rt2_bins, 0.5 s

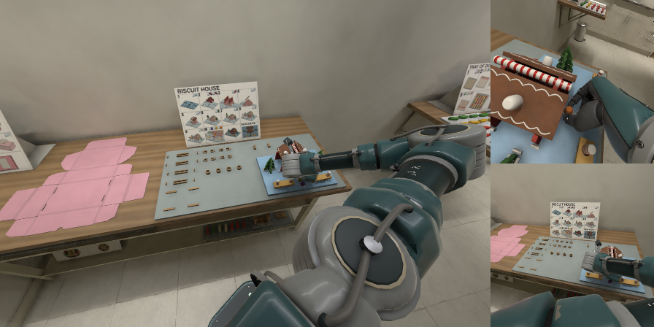R 275 -544 42, 33 -21 -92, -54 -84 0, 6, tips 15 31 125, 16 60 126, 6 44 68, -10 41 60, -22 40 54. Base. Head -43 49. Camera 108 -59 627, 48 -45 -75, -68 -73 0

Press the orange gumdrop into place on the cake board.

0 127 128 129 128 128 128 225 128 122 129 127 134 129 128 128 128 128 128 128 128 128 128 128 128 128 128 128
